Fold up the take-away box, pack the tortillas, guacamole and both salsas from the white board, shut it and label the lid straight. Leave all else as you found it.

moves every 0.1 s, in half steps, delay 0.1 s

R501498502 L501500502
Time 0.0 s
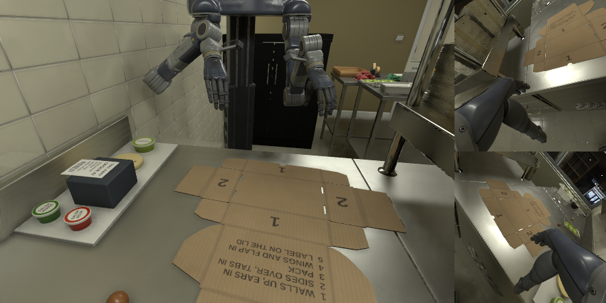C527 R495553449500600500522500402096t515488623i521606624m504606625r487607622l472604602e428545499 L581564460500600500478500598096t515512623i521394624m504394625r487393622l472396602e582572534

R503498501
R505492493497500499500e508504494
R508484477492500498500e518510488
R512476464488502495500e529518482
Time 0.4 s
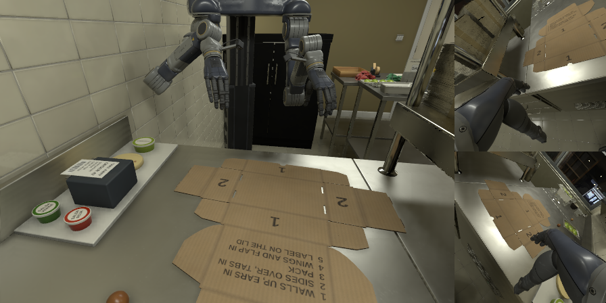C527 R496552446501600498522497402096t515488623i521606624m504606625r487607622l472604602e430546498 L581564460500600500478500598096t515512623i521394624m504394625r487393622l472396602e582572534

R515470451486504494500e541522476
R517466443484504495500e554526473
R517466439483504493500e564530475 L502498504
R514474438487508493500e572534477
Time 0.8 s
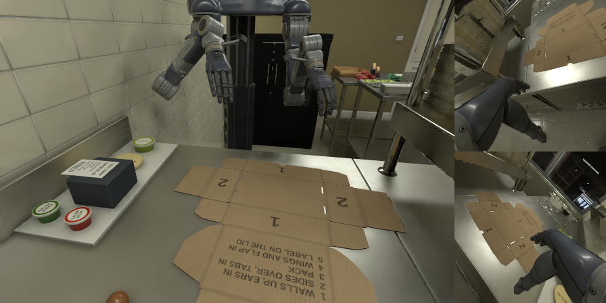C527 R499545433506599486519485403096t515488623i521606624m504606625r487607622l472604602e441551493 L581564460500600500478500598096t515512623i521394624m504394625r487393622l472396602e582572534

R510486442492510493500e579534483
R506500447495510496500e579534492
R501518454502510499500e580534501
R499536464505510502500e576532507
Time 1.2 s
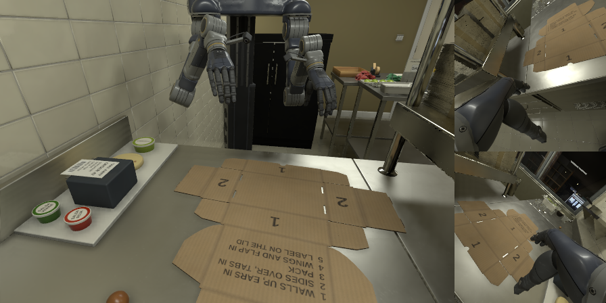C527 R501545420508598484511483402096t515488623i521606624m504606625r487607622l472604602e459558490 L581564460500600500478500598096t515512623i521394624m504394625r487393622l472396602e582572534

R498550476509508504500e569528515
R497556486514508504500e562524519
R497558495514506506500e553518519
R496556502513504507500e542516519
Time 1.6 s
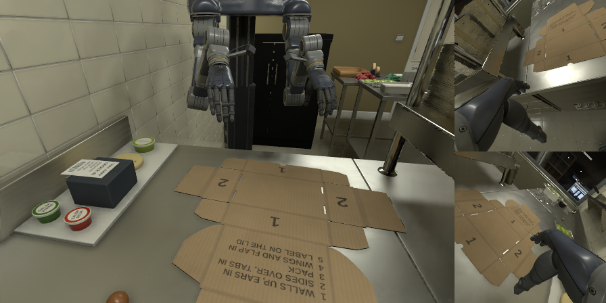C527 R500557416504600494506493400096t515488623i521606624m504606625r487607622l472604602e473564494 L581564460500600500478500598096t515512623i521394624m504394625r487393622l472396602e582572534

R496546505511502508500e531512515
R498532505507502505500e519506510
R500516504504500503500e510502506
hold
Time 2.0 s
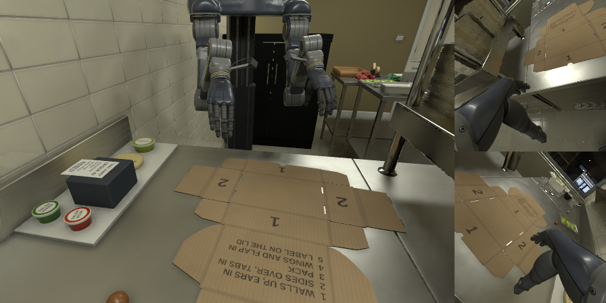C527 R499565417500600500505500400096t515488623i521606624m504606625r487607622l472604602e477566497 L581563460500600500478500598096t515512623i521394624m504394625r487393622l472396602e582572534

R499498503500500500500
hold
R501498502
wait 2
R500498504
hold
R500498504
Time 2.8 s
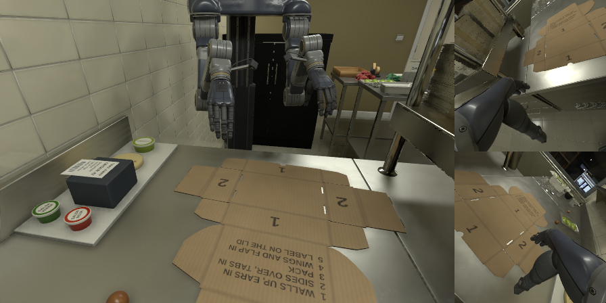C527 R500565418500600500505500400096t515488623i521606624m504606625r487607622l472604602e477566497 L581564460500600500478500598096t515512623i521394624m504394625r487393622l472396602e582572534

hold
R501498502
hold
B504502494
B513505482
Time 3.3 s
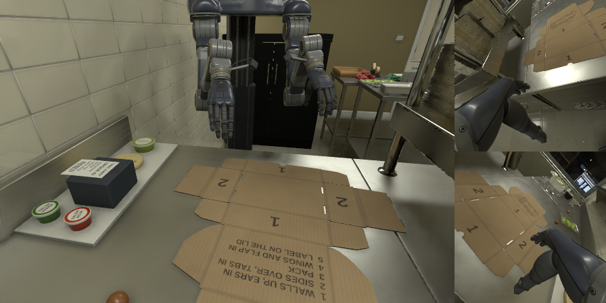C527 R499565418500600500504500400096t515488623i521606624m504606625r487607622l472604602e477566497 L581563460500600500479500598096t515512623i521394624m504394625r487393622l472396602e582572533

B526508466
B537512451
B544514440
B549515434
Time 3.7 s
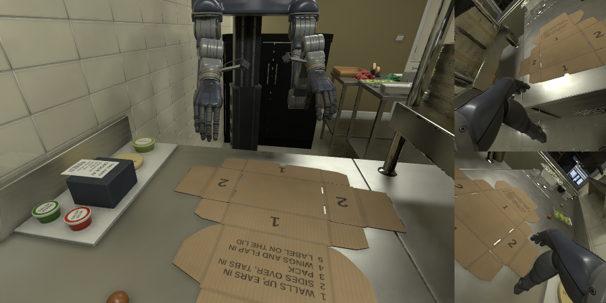C527 R486565409500600500490500401096t515488623i521606624m504606625r487607622l472604602e476566491 L573563439500600500493500600096t515512623i521394624m504394625r487393622l472396602e585572512

B550515433
B548515436
B542513442
B534511453
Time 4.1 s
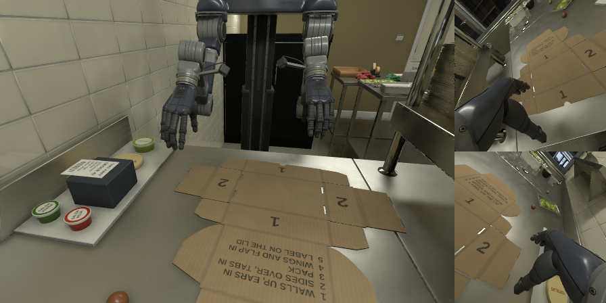C527 R467565399500600500471500404096t515488623i521606624m504606625r487607622l472604602e473566482 L558564412500600500512500599096t515512623i521394624m504394625r487393622l472396602e584572482

B524508467
B512504483
hold
hold
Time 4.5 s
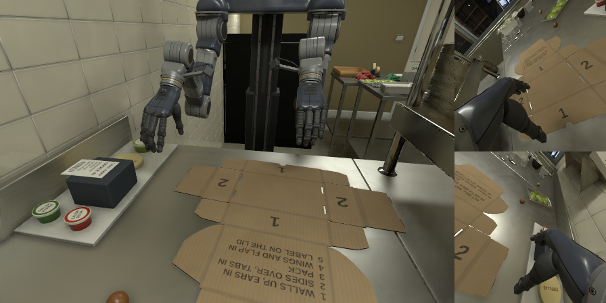C527 R460565397500600500465500406096t515488623i521606624m504606625r487607622l472604602e471566480 L552564404500600500519500598096t515512623i521394624m504394625r487393622l472396602e582572472

hold
hold
hold
hold
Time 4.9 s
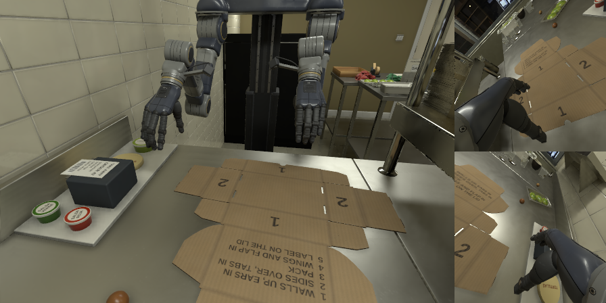C527 R460565398500600500465500406096t515488623i521606624m504606625r487607622l472604602e471566480 L552564405500600500518500598096t515512623i521394624m504394625r487393622l472396602e582572473

hold
hold
hold
hold
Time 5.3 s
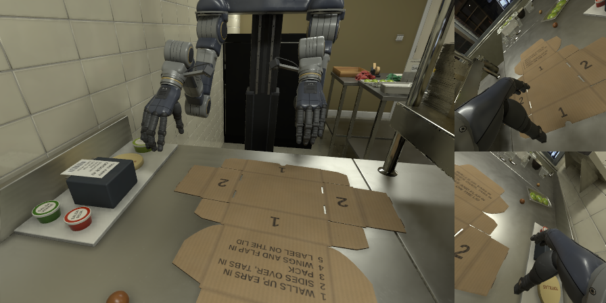C527 R460565398500600500465500406096t515488623i521606624m504606625r487607622l472604602e471566480 L552563405500600500518500598096t515512623i521394624m504394625r487393622l472396602e582572472

Lm500502500
Li498500500m500519499r500511501l500502501
Li496500500m500544485r500542494l502524507
Li495500500m501555462r502564467l506554496
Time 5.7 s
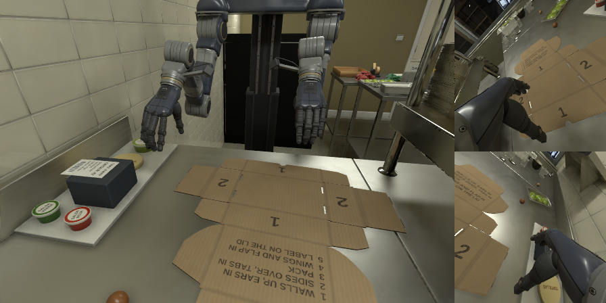C527 R460565398500600500465500406096t515488623i521606624m504606625r487607622l472604602e471566480 L552564405500600500518500598092t515512623i519394624m504416623r487409622l472402605e582572472

Lm502542456r503552448l507561468
Li498500500m502518468r502524456l504538454
Lm501504487l502512463
Lm501501494r500500495l500500483
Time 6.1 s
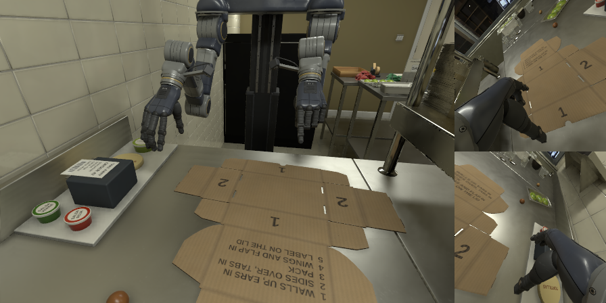C527 R460565398500600500465500406096t515488623i521606624m504606625r487607622l472604602e471566480 L552564405500600500518500598072t515512623i516395624m506456579r490461571l478461565e582572472

Lm500500496r500499495l501500494
Rm500498500 Lr500499496
Ri498500500m500481499r500489501l500498501 Lm500500498
Ri496500500m500456485r500458494l502476507
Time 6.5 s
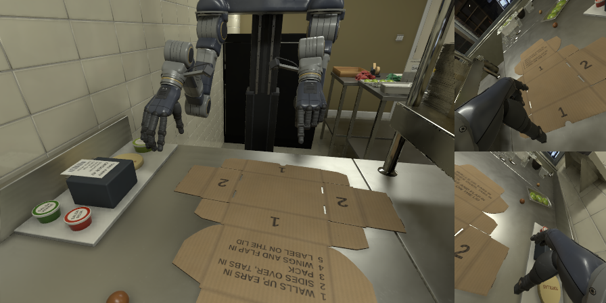C527 R460565398500600500465500406096t515488623i521606624m504601625r487604622l472604603e471566480 L552564405500600500519500598072t515512623i516394624m506456575r490460567l479461559e582572472

Ri495500500m502445462r502436467l506446496
Rm502458456r503449447l507439468
Ri498500500m502482468r502476456l504462454
Rl502488463
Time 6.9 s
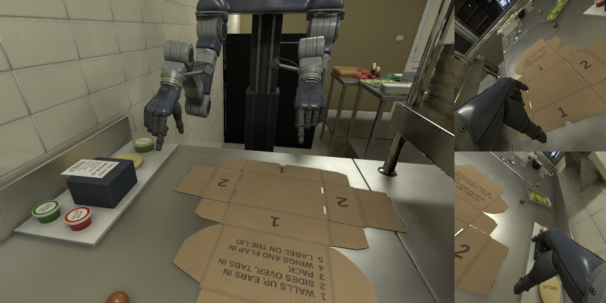C527 R460565398500600500465500406071t515488623i516604624m506544582r490540574l478538577e471566480 L552564405500600500519500598072t515512623i516394624m506456574r490460567l479461559e582572472

Rm500499494l500500483
Rt500501500i500499500m500500496r500501495l501500494 Lt500499500i500501500
R509502504t500509501i500491501 L505504488500498500500t500491502i500509502
R525508509498498501500t500513501i500488501 L513510468502494499500t500489501i500512501
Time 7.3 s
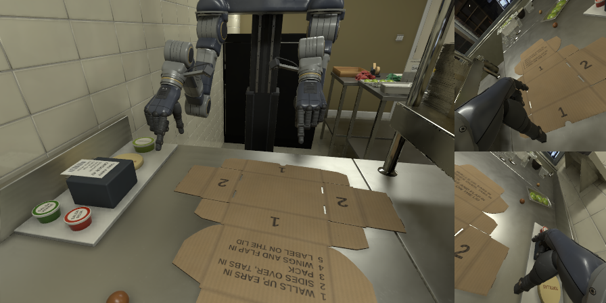C527 R461565398500600500465500406068t515490624i516602625m506544575r490540567l479539560e472566480 L552564404500600500518500598068t515510624i516397625m506456574r490460567l479461559e582571472

R538514511496496502500t500514499i499485495 L521514450503492501500t500486500i499515496
R543518513496496502500t500512493i500486489 L526518438503490501500t500488495i500512492
R550520517496498500500t500513486i501486483 L529522430504488500500t500489490i501514483
R555522518494496501500t501511485i500496493 L528524426504486500500t500488484i500507490
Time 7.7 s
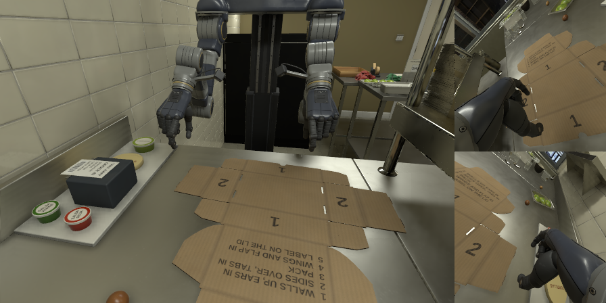C527 R470569401499600497467497406039t515509618i516581614m506544575r490540566l479539559e476569486 L558568390500600504511496599041t515492620i516417616m506456574r490460567l479461559e582569466

R558524519495496503500t500505491i500497493 L529524423503486501500t500494489i500503492
R559526521496496502500t499502497i499499499 L529524423502486499500t500495492i500501497
R559526521496496500500t500505500i501494498m500500498r500500498l500501499 L529524423502486499500t499498500i500502499r500500499
R556528520494496501500t500503500i500498500m500500499r500500499l500501500 L528524421503486501500t500494499i501506498m500500497r500500497l500499498
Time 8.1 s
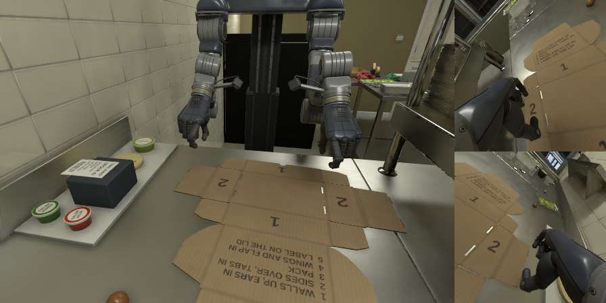C527 R483575405498600493470493405030t515515609i516578609m506544574r490540566l479539559e480572495 L564574373500600507500493600030t516485608i516422608m506456574r490460566l479461559e581565457

R547532520496496502500t501506498i501495498m500500497r500500498l500500498 L530526425503488501500t500499500i500502500m499500500r500500499l500499500
R537538519496496502500t500500498i500499498m500499500r500500501l500500501 L530530429502488499500t501496498i501503498m500500498r500500498l500500499
R522540516t500498498i500503499m500500501 L531534438502490499500t501502499i500497500m500500502r500500501l500500501
R508540514498498501500m500500502 L529538453502492499500t500502499
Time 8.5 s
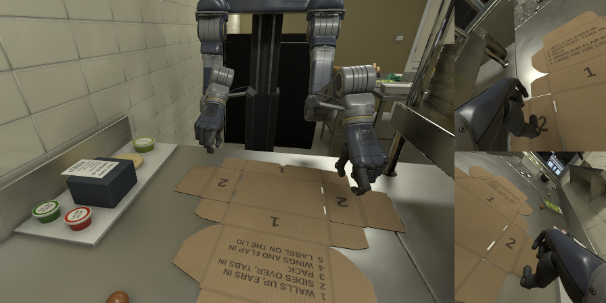C527 R491583408497599490473490404026t516518607i516575607m506543573r490540566l479539559e482574504 L571581357499599510491490599025t516481608i517425607m506456573r490460565l479461558e581559448

R497536511 L527540470
R489530508t500499500 L523540483
R488522507 L519532492497498499500
R491516505 L514524497
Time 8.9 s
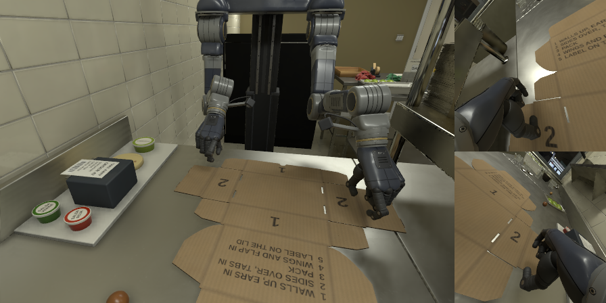C527 R489590410497599490473489404030t516516607i516578607m506544574r490540566l478539560e484575510 L576590352499599511489489599029t516484607i516422608m506456574r490460566l478461559e583559447

R494510506 L509516500
R497504504 L504506503500500500500
hold
hold
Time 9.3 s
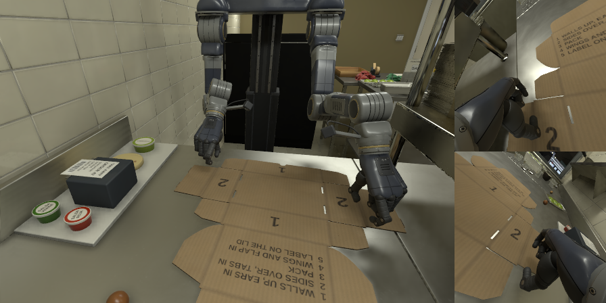C527 R489592410497599490473490404030t516516607i516578607m506544574r490540566l478539560e484575512 L578592352499599510488489599029t516484607i516422608m506456574r490460566l478461559e584559447

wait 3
R498498501
L499496503
hold
L499498503
hold
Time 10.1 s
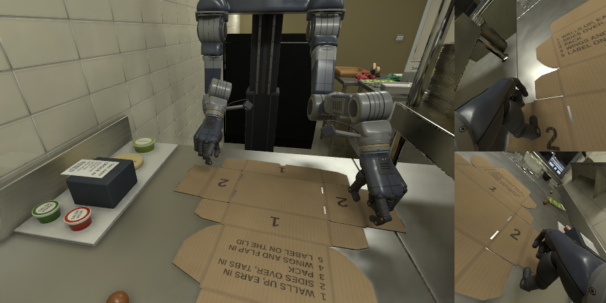C527 R488591410497599490473490404030t516516607i516578607m506544574r490540566l478539560e484575511 L578591352499599510489490599029t516484607i516422608m506456574r490460566l478461559e584559447

R499504503 L501504502
R501528502 L503526501
R503546501 L502546499
R503544501 L502544499
R503532501 L502530499
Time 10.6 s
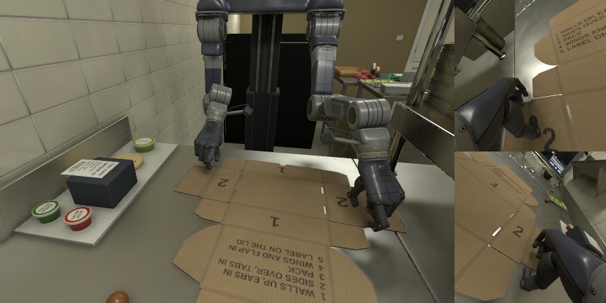C527 R489598410497599490473490404030t516516607i516578607m506544574r490540566l478539560e485575514 L578598352499599511489489599029t516484607i516422608m506456574r490460566l478461559e584560448

R501516502 L501514502
L499510503
Li499499501
Rt501498501 Li499498502
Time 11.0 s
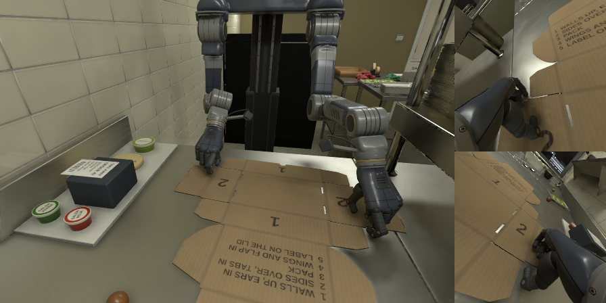C527 R489600410497599490473489404029t515517606i516578607m506544574r490540566l478539560e485575514 L578600351499600509488491599029t516484607i517423606m506456574r490460566l478461559e584560448

R500512500 L498508505
R505508493 L497502511
R505504488t502498501 L492500520
R493502495497496499500 L487500527503498501500i499499502
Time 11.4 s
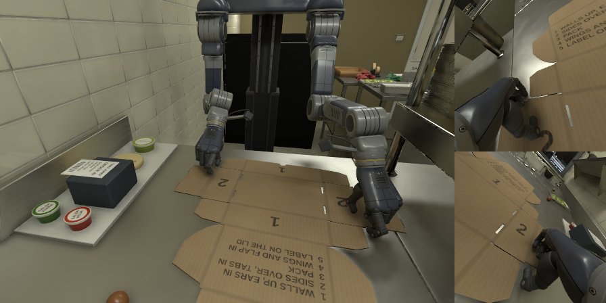C527 R490600409497600491473490404030t515516607i516578607m506544574r490540566l478539560e484575512 L578600352499600509488491599030t516484607i516422607m506456574r490460566l478461559e584561450

R478502505497494499500 L486502533503494501500
R465504512498492501500 L482502539502492499500
R462504514500490500500 L479504545502492499500
R459504513500490500500t499499500 L476504549503490501500
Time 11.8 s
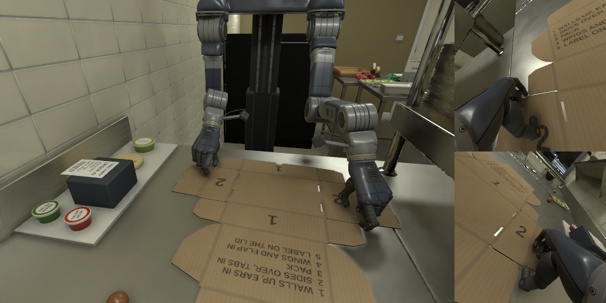C527 R485599409498599490478490403030t518516607i516578607m506544574r490540566l478539560e485575514 L574599358498600509484491598030t516484607i516420608m506456574r490460566l478461559e583565456

R458504511498490501500t498499500 L477504546503490501500i500501500
R463504511500492500500 L480504538502492499500i500502500
R472504511500492500500t497500500 L485504531502494499500
R478500514 L497500511503496501500i500502500
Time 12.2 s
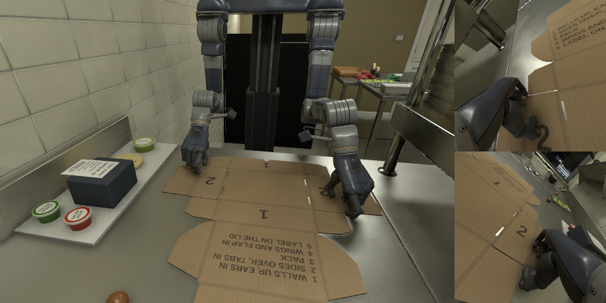C527 R477599411499599490484490402030t517516607i516578607m506544574r490540566l478539560e486575516 L570599366498600509477491597030t516484607i516421608m506456574r490460566l478461559e582568462

R483492516 L506492494503500501500
R490468503500496500500 L505476488500508500500
R494450480498488501500 L502464487496518500500
R495460444497474499500t501500500 L500466482492530502500
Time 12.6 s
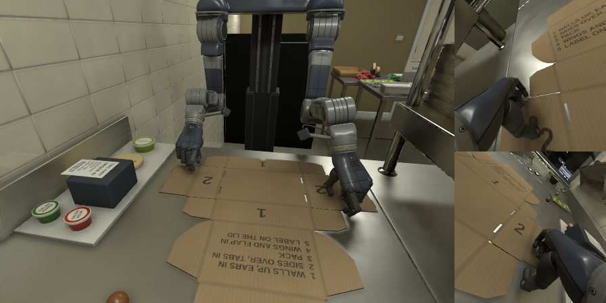C527 R474595411499599490488490401030t515516607i516578607m506544574r490540566l478539560e485575513 L570596365498600509481491598029t516484607i516423608m506456574r490460566l478461559e582566459

R493480415497464499500 L498478479490540503500
R491494398497458499500 L496488475488546504500
R493502393497456499500 L493492474487550505500
R492504396497458499500 L493496474486550503500
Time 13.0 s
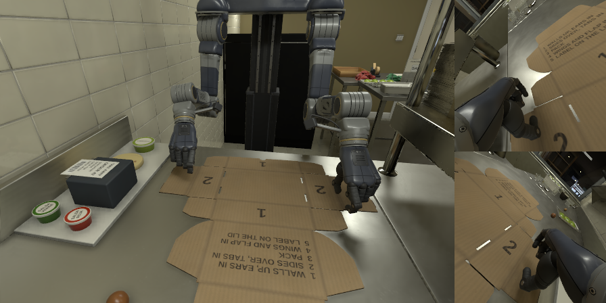C527 R473592392502599489516488402030t516516607i516578607m506544574r490540566l478539560e475571491 L570592360497600502512498599029t516484607i516423608m506456574r490460566l478461559e585565457

R494504404496460500500 L496500475486550503500
R494502417496464500500 L497500477487548505500
R496502429497470499500 L498502479487546505500
R498502445497478499500 L496504480488544504500
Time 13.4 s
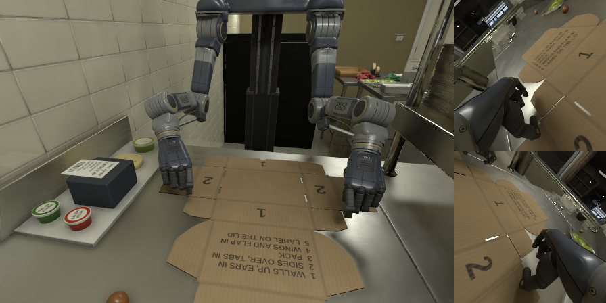C527 R471593371506599488543487411030t516516607i516578607m506544574r490540566l478539560e467560471 L568592353494600494547509588029t516484607i516423608m506456574r490460566l478461559e589563452

R499502460497484499500 L498502483490538503500
R499500480498492501500 L500500491494520501500
L500498500
hold
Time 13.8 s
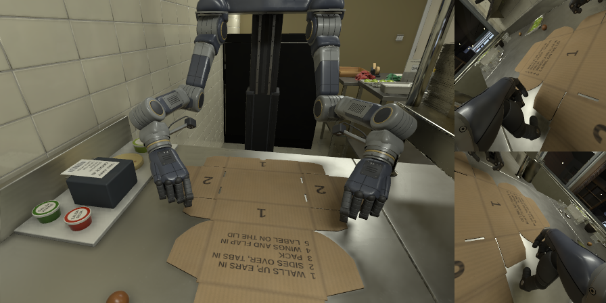C527 R471593363507599488552486416030t516516607i516578607m506544574r490540566l478539560e466555465 L568593349491599490565514575029t516484607i516423608m506456574r490460566l478461559e590560448

L500498504500500500500
hold
R503504501 L500504500
R505520497 L501518497
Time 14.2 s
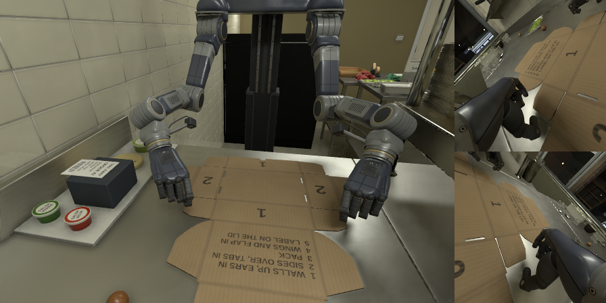C527 R471593364507599488552486416030t516516607i516578607m506544574r490540566l478539560e466555465 L568593350491599490565514575029t516484607i516423608m506456574r490460566l478461559e590560448

R508530494 L502530495
R509526495 L499528498
R509518500 L494518501
R511508503 L489508506
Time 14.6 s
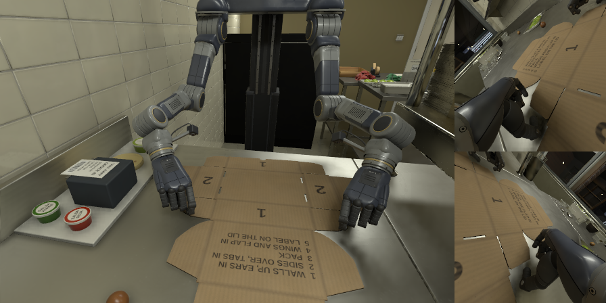C527 R473599362507599488552486416030t516516607i516578607m506544574r490540566l478539560e467555465 L568599349490599490565514575029t516484607i516423608m506456574r490460566l478461559e590560448

R513502502 L488502507
R516502500 L485502506
R518500500 L482500505
R515494499 L484494504t502500500
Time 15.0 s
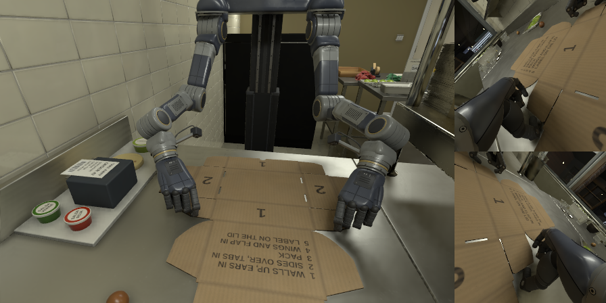C527 R475599362507599488552486416031t513515607i516578607m506544574r490540566l478539560e468555465 L565599349491599489565514575030t512484607i516423608m506456574r490460566l478461559e589560449

R512488501 L488486502
R509482500t505502499 L490480503t506499499
R510478502499500498500 L489478506t507499499
R513472502t507503498 L488476507t508498499
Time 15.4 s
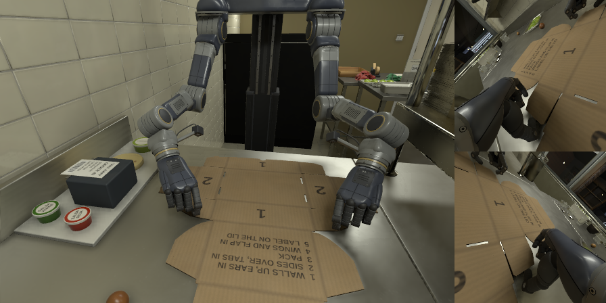C527 R476597362507599488552486416032t512514608i516578607m506544574r490540566l478539560e468555464 L564597349491599489565514575031t511485608i516423608m506456574r490460566l478461559e589560448

R517470502496500497500 L483472507499500503500t509498499
R521468500493500495500t508503498 L479468507494500506500
R527468499492500493500t508503498 L472468508491500509500t510498498
R535468497488500490500t509502498e503510510 L466470509490500512500
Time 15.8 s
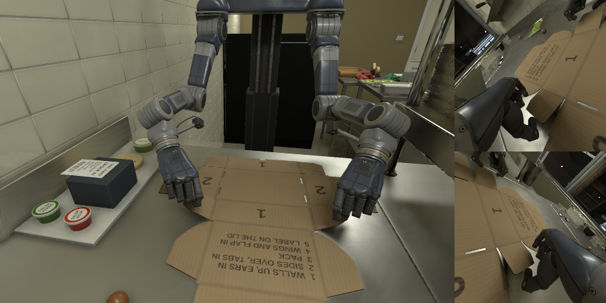C527 R477590362509598484552482417030t513516607i516578607m506544574r490540566l478539560e468555465 L563589349489598486565518574030t513484607i516423608m506456574r490460566l478461559e589561449

R544472497485500490500 L458474511489500513500t510499499
R548486497485500490500t507500499 L451486510489500513500t508500499
R554498496484500488500 L445498511487500514500t506502500
R556510495483500489500t504496501 L444510514485500515500t504503500
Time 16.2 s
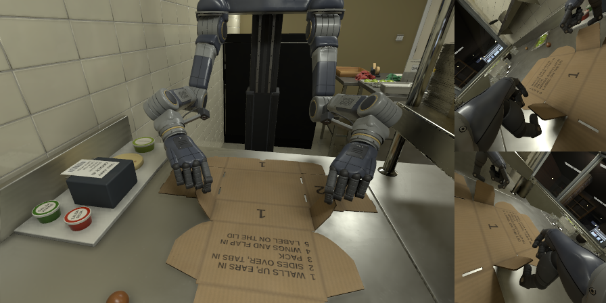C527 R486582360516595473551469420025t518521605i516578607m506544574r490540566l478539560e470558468 L555581350480595477563531571026t520480605i516423608m506456574r490460566l478461559e586563453

R556520495482500487500t503494502 L444520514483500516500t502505501
R555516493479502486500t501493501 L446514509482500517500t502505501
R551502498480502488500t500496501 L450502513483500516500t501504500
R547508502487500493500t499497500 L455508517490498510500t500503500
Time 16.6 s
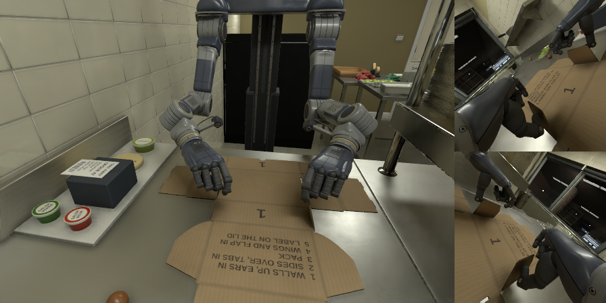C527 R498584358524589461547454424031t521516607i516578607m506544574r490540566l478539560e476563473 L542584351470589466559546567030t523485607i516423608m506456574r490460566l478461559e584567461

R543518500t498498500 L460518515494498506500t498502500
R538526498t497499499 L466528509t497501499
R528530497t497500499 L471530504t496500499
R519528497t497500499 L480528504t495499499
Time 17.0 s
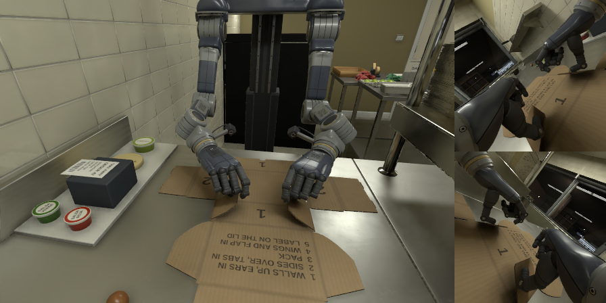C527 R507589358526587458546450426032t519514607i516578607m506544574r490540566l478539560e479564474 L534589354467586462557550565031t520486607i516423608m506456574r490460566l478461559e583568463

R512524498t497500499 L487524505t495499499
R508516502t498500499 L493516504t496500499
R504508503 L497510504t497500499
Rt500500499
